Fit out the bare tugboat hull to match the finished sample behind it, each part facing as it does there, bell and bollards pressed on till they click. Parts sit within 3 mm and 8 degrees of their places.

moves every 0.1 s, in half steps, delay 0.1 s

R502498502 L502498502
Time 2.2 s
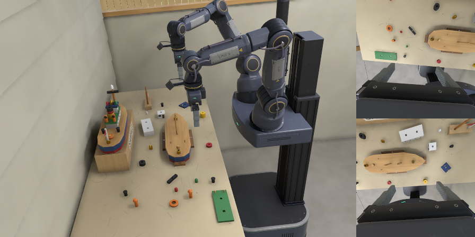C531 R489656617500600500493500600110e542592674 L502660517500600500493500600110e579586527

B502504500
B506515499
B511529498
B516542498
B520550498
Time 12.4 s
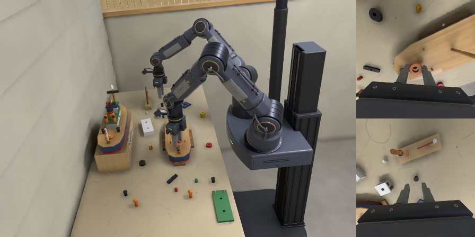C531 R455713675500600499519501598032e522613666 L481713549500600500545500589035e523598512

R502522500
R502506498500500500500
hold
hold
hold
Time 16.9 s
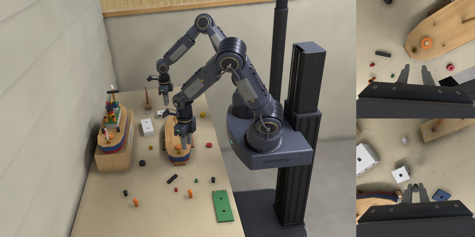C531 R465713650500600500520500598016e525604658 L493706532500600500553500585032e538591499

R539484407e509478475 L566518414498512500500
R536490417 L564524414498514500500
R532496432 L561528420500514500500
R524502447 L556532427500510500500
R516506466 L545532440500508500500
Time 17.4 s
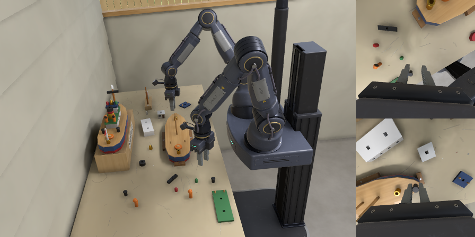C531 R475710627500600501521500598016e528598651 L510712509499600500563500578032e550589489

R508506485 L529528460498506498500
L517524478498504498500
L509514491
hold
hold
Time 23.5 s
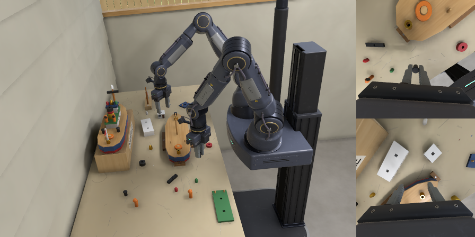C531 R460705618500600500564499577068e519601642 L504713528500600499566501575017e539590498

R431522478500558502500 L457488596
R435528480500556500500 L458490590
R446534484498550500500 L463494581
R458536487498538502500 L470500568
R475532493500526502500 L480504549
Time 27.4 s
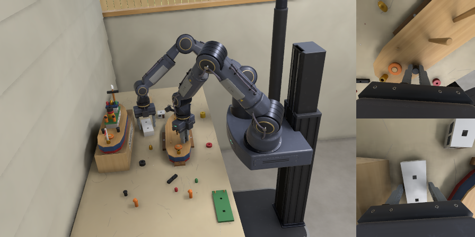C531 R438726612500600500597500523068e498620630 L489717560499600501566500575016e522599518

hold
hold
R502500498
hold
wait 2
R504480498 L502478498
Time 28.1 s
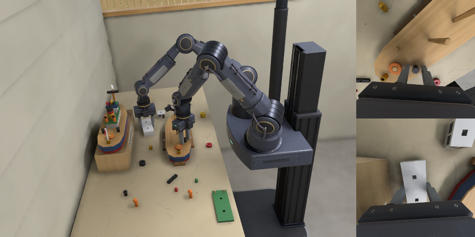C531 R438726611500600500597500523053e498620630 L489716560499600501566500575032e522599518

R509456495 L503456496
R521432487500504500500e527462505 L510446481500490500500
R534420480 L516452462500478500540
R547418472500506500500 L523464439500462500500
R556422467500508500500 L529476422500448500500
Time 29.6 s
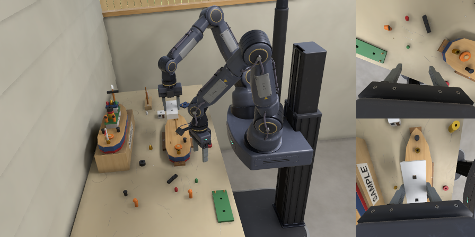C531 R477688587500600501600500507053e531589627 L506704510499600500454500589072e555585495

R509514495 L532512416500440500500
L532514416500440498500
L532516414500438498500
L530518416498438500500
L532524416498438500500
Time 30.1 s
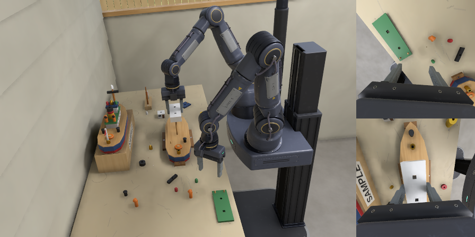C531 R479691585500600500600500506053e531589626 L514708487500600501413500550072e561586491

L531528420500440500500
L526530432500448500500
L522532445498458500500
L516532464498472500500
L510528481500486500500
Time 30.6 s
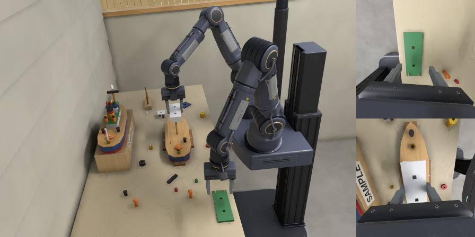C531 R479691585500600500600500506053e531589626 L521716468500600501400500501072e555589487

L503516494
hold
hold
hold
hold
hold
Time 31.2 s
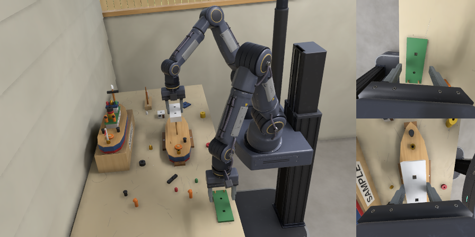C531 R479691585500600500600500506053e531589626 L522720465500600501400500495072e551591485

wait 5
R500504504500502502500 L502518504498500500500
R501510506 L505536505498498500500
R500512504e490506503 L504540503
R502510502 L502532502
R502510502 L502518502
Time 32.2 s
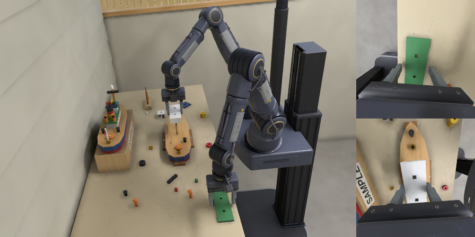C531 R479693586500600500600500505053e530590627 L523727466500600500400500494072e545594483

R502510502
hold
L502498502
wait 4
R502498504
hold
hold
R502512504
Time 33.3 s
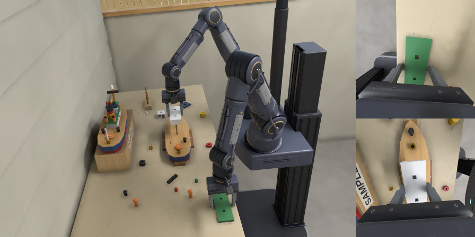C531 R479695586500600500600500505053e529590627 L523728466500600500400500494072e543595481

R502528504
R500546504
R500558504
R502560504
R502554504
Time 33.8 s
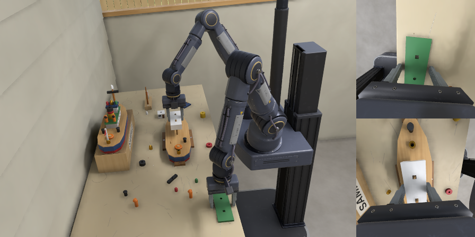C531 R479704586500600500600500505053e524593624 L523728466500600500400500494072e543595481

R502542504
R502530504
R502518504
R500510504
R500504504
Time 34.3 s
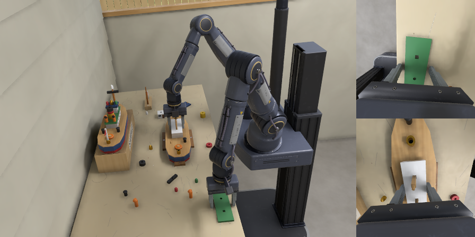C531 R479714586500600500600500505053e519597620 L523728466500600500400500494072e543595481

hold
hold
R502502504500500500515 L502500502500500500472
hold
hold
hold
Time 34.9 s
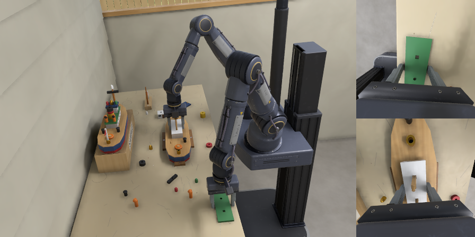C531 R479714586500600500600500505053e518597620 L523729466500600500400500494059e543595481

hold
hold
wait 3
R500476502 L499476508500504500500
R500456504500498500500 L494452519500510500500
R496448517500490500500 L487438542498528500500
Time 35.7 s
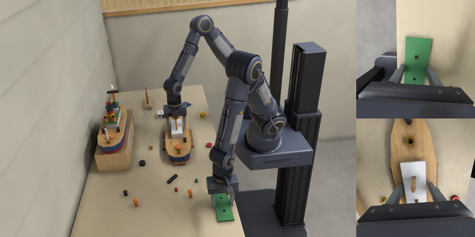C531 R479713586500600500600500505068e519596621 L523727466500600500400500495057e544594482

R490456531500478500490 L479436561500546500500
R480468553500460500500 L473440576500560500500
R474482568500448500500 L473450580500564500500
R471492576500440500500 L470456584500566500500
R469500576500440500500e494514553 L470462586500566500500
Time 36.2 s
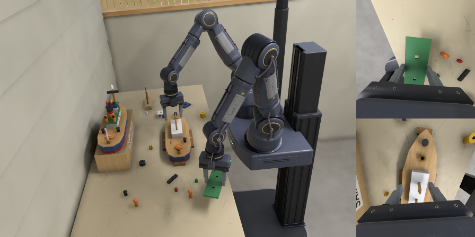C531 R475703596500600500595500532068e524594631 L517711482500600499407500537057e558586491

R471504574502440500500e494518549 L472466586502564500500
R471508576502438500500 L470468586502566500500
R471510574500440500500 L470470584500564500500
R471514576500440502500 L470472586500566500500
R471518576500440502500 L470474588500566500500
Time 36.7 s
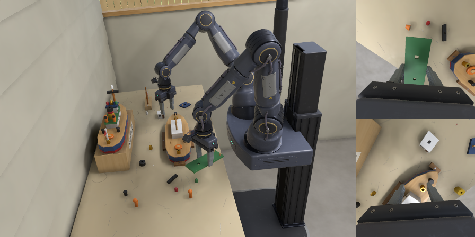C531 R467705616500600500563500577058e523598643 L509702505500600499445501584057e560585494

R471518576500438500500 L470476588502566500500
R472522572500440500500 L470478586502564500500
R472526570502442500500 L468478586500566500500
R475526559502448502500 L470480586500566500500
R482526549500456502500 L470482586502566500500
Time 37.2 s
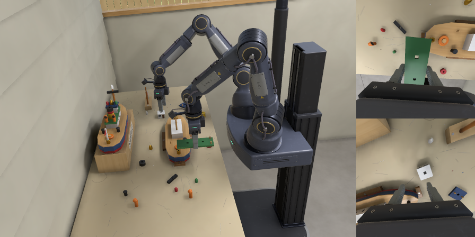C531 R459711636500600500514500599058e520606654 L500696528500600499503501600057e552585500

R488526534500472500500 L470482588502566500500e451512524
R494522519500486500500 L470484586500566500500
R499512508 L468486586500566500500
R502502502502498502500 L470486586500566500500
L470488586502566502500
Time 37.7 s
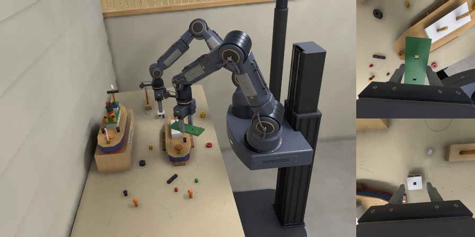C531 R455717644500600500490500600058e517611658 L492692551501600499561500580057e539589508

R502498498500500500500 L470490586502566502500
L470494584500564500500
L472498582500562500500
L475502576502556502500
L478506565502548502500
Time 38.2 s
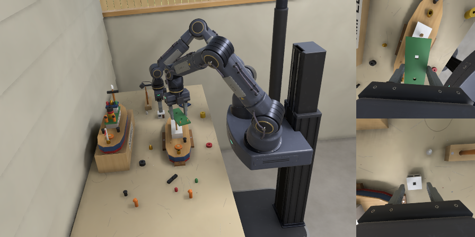C531 R456717644500600500490500600058e517611658 L483690575501600499595500531057e526596519

L485512544500530502500
L491516525500514500500
L495510513500506500500
hold
hold
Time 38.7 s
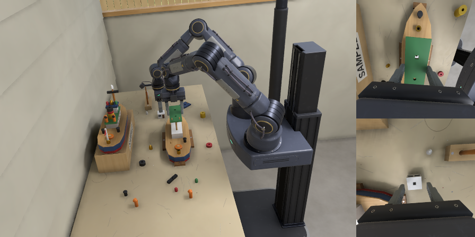C531 R456717644500600500490500600058e517611658 L479693586500600499600500506057e519602527

hold
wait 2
R502498496 L503500496
L503500494
R502498496
hold
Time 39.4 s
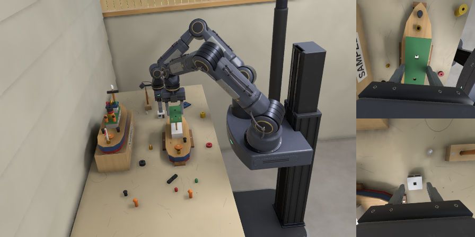C531 R455717644500600500490500600058e517611658 L479694585500600499600500506057e519602526

hold
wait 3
R502518498500498500500 L504504500502500502500
R502538496 L504510498504502502500
R502544496 L502512498
R502534496 L502510498
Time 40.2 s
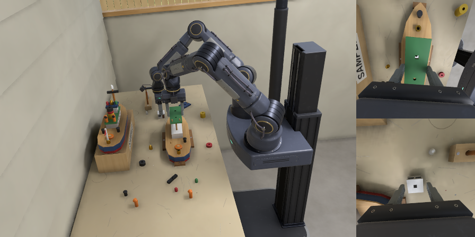C531 R455722644500600500489500599058e515613658 L479695585500600501600500505057e519602526

R502518500 L502510498
R502506500 L502510498
hold
L502500500
hold
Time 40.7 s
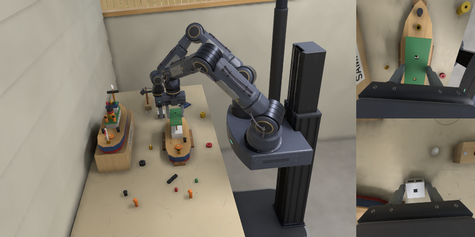C531 R455726643500600500489500599058e513616658 L479698585500600501600500505057e518603526

hold
L502508500
L502520500
L502530500
L502534500
L502536500
L502532500
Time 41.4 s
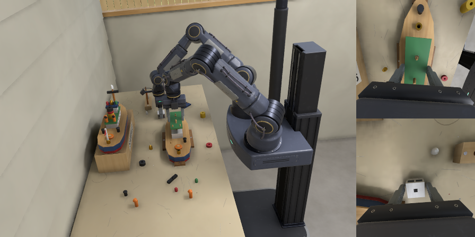C531 R455726643500600500489500599058e513616658 L479703585500600501600500505057e516605528

L502526500
L502518500
L502512500
L502508500
L502504500
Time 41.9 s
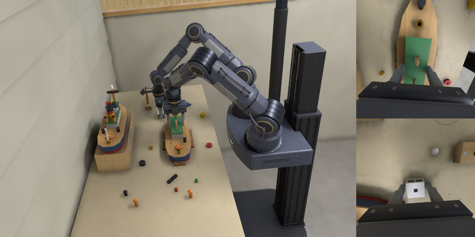C531 R455726643500600500489500599058e513616658 L479710585500600501600500505057e514607529

hold
hold
R502498498500500500472 L502500500502500500515
hold
hold
hold
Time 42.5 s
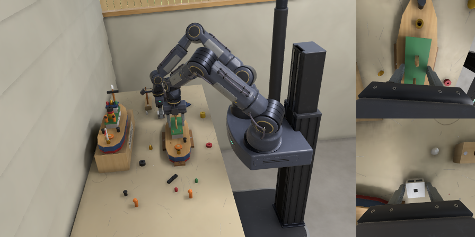C531 R455726643500600500489500599058e513616658 L479710585500600501600500505060e514608530

hold
hold
hold
hold
R503476496500504500500e510492503 L502486498
R507452489500512500500e520476498 L502470496
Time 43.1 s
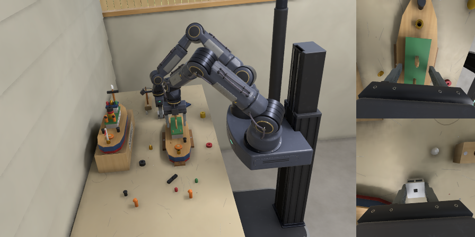C531 R455726643500600500489500599043e513616658 L479711586500600501600500505072e514608529

R515432474500530500500e528458485 L501452494
R521422457500546500500e531450472 L496440486500498500460
R526426447500556500500e532450466 L486434465500494500500
R531432438500562500500e532454464 L473432445500490500500
R532442434500562500500 L463446428500488500500
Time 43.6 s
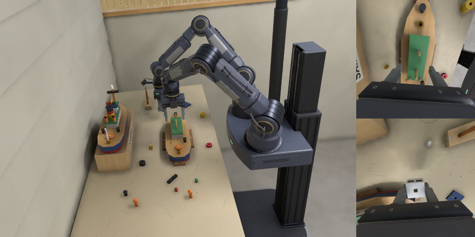C531 R459710635499600500521500598043e520605653 L478698582500600501600500507072e518603524

R532448434500562500500 L458464416500488500500
R534454431500562498500 L455478409500486500500
R536458431500562498500 L455488409500486500500
R536460429500564500500 L452498405498486500500
R534466429500562500500 L455504409498488500500
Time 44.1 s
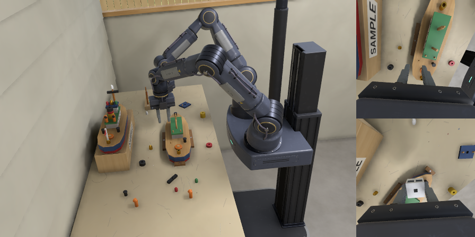C531 R468696617500600500572500570043e528595643 L466689560500600501598500519032e521600511

R536472427500564500500 L453510407500486500500
R536476429498562500500 L453514409500486500500
R531484438498554500500 L455518411500486500500
R526492449500546500500 L455520409498486502500
R520504463500532500500 L453524409498488502500
